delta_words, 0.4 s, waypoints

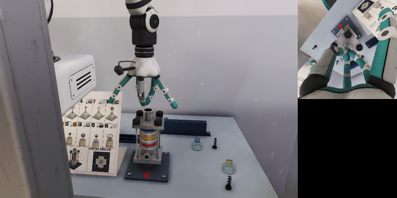R -18 257 698, -2 100 -1, 20 2 98, 3, tips 0 -8 145, 101 -33 138, 7 8 146, -7 7 146, -104 -34 137. Base. Camera 520, 0 34 94, 100 1 0

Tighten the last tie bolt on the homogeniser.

R right 30 down 1 away 24 ccw 46 tipleft 2 close 2t500499500i500500500m498499499r502500499l498500498 B500500500
